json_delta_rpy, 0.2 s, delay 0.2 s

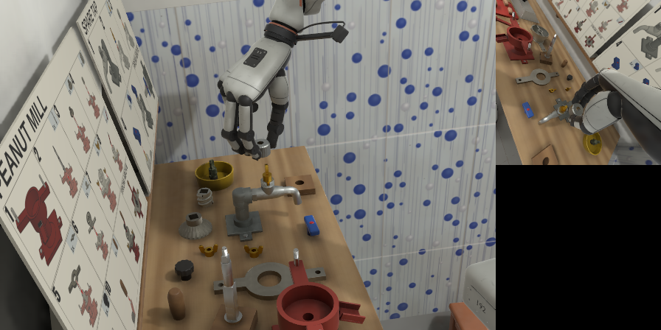R 394 -459 166, 0 -2 -100, 92 39 0, 26, tips 21 43 176, 33 90 178, 9 91 178, -14 60 80, -31 59 72. Base. Camera 654 479 668, -21 -85 -49, -96 28 -9

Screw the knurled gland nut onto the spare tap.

{"arm": {"position": {"x": 0.2, "y": 5.9, "z": -6.2}, "rotation": {"roll": 0.0, "pitch": 0.0, "yaw": 5.5}, "grip": 0.08}}
